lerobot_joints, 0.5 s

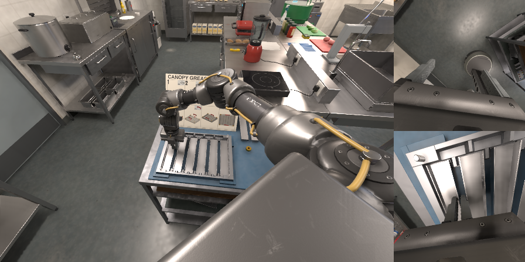R joints 80 22 -109 70 -65 -1 0, 583 -231 32, 0 0 -100, -66 -75 0, 8. L joints -28 125 23 116 -68 23 136, 418 475 325, 0 0 -100, 0 -100 0, 110. Torso joints 905. Base. Head -35 48. Camera 115 -45 699, 55 -38 -74, -57 -82 0
{"right_j1.pos": 79.6, "right_j2.pos": 21.8, "right_j3.pos": -109.0, "right_j4.pos": 69.6, "right_j5.pos": -65.3, "right_j6.pos": -1.4, "right_j7.pos": 0.3, "right_grip.pos": 7, "left_j1.pos": -28.3, "left_j2.pos": 124.6, "left_j3.pos": 23.3, "left_j4.pos": 115.9, "left_j5.pos": -67.6, "left_j6.pos": 22.6, "left_j7.pos": 135.6, "left_grip.pos": 100, "t1.pos": 905.2, "forward.pos": 0.0, "left.pos": 0.0, "turn_left.pos": 0.0, "pan.pos": -35.0, "tilt.pos": 48.0}

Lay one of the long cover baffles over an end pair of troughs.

{"right_j1.pos": 83.6, "right_j2.pos": 28.7, "right_j3.pos": -107.2, "right_j4.pos": 79.5, "right_j5.pos": -69.0, "right_j6.pos": -2.5, "right_j7.pos": 2.4, "right_grip.pos": 8, "left_j1.pos": -28.3, "left_j2.pos": 124.7, "left_j3.pos": 23.4, "left_j4.pos": 116.0, "left_j5.pos": -67.6, "left_j6.pos": 22.7, "left_j7.pos": 135.9, "left_grip.pos": 100, "t1.pos": 905.1, "forward.pos": 0.0, "left.pos": 0.0, "turn_left.pos": 0.0, "pan.pos": -35.0, "tilt.pos": 48.0}
